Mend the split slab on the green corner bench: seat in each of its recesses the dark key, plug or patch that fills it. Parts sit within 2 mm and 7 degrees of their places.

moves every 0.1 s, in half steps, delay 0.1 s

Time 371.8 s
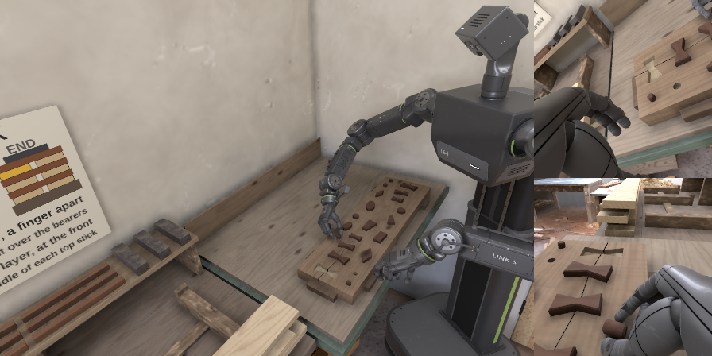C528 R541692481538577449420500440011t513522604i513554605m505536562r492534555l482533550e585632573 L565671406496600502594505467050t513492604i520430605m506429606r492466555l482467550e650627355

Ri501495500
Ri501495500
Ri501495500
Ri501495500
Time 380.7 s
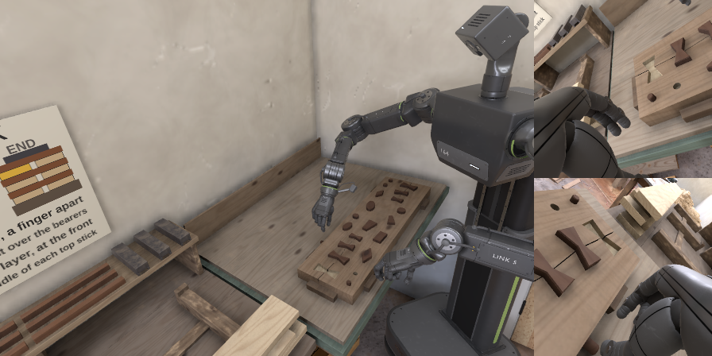C528 R531684485498600500442499418015t513520604i513558605m505537562r492533556l482533550e578625570 L565671406496600502594505467050t513492604i520430605m506429606r492466555l482467550e651627355

R482524512473504461500
R483532510472504463500
R486538510472504463500
R489542509474504464500
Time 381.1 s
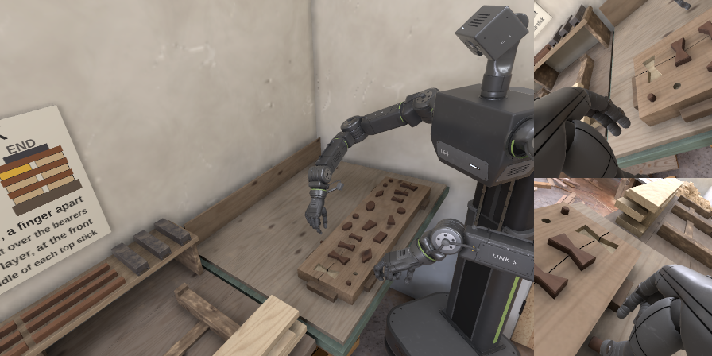C528 R528688486523596483440500420015t513520604i513558605m505537562r492533556l482533550e577627568 L565671406496600502594505467050t513492604i520430605m506429606r492466555l482467550e651627355

R493546507474504464500
R497546505474504467500
R499534502480502476500
hold
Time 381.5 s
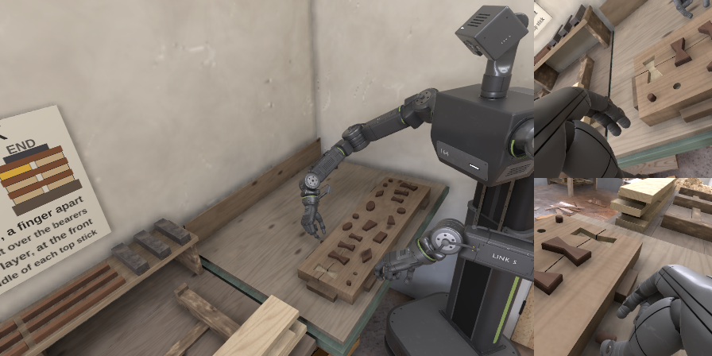C528 R526695487542585468439500421015t513520604i513558605m505537562r492533556l482533550e577634562 L565671406496600502594505467050t513492604i520430605m506429606r492466555l482467550e651627355

hold
hold
hold
R506508499
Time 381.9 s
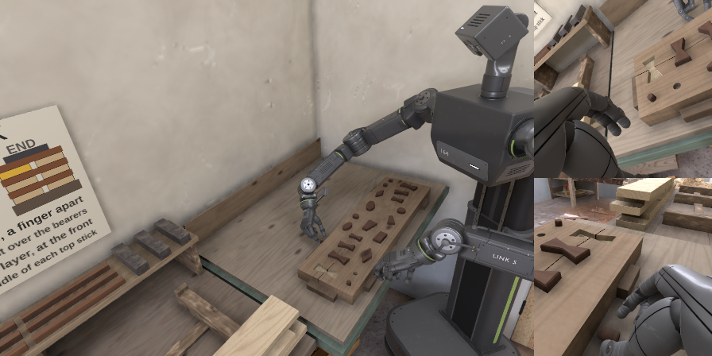C528 R526698487546581464438500421015t513520604i513558605m505537562r492533556l482533550e578637559 L565671406496600502594505467050t513492604i520430605m506429606r492466555l482467550e651627355

R508516496
R509522494
R507518493
R505512496
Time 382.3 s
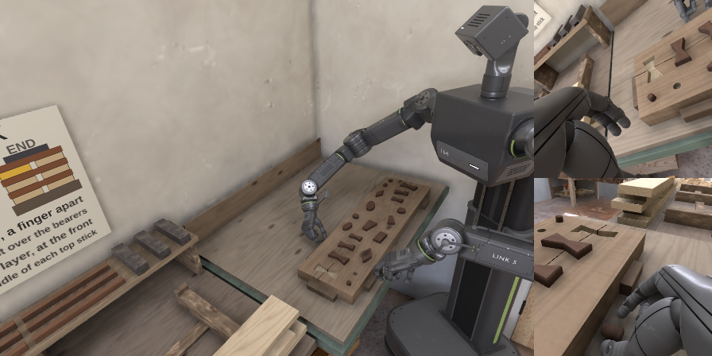C528 R527700486546581464438500421015t513520604i513558605m505537562r492533556l482533550e578638559 L565671406496600502594505467050t513492604i520430605m506429606r492466555l482467550e651627355

Re493496495
hold
hold
hold
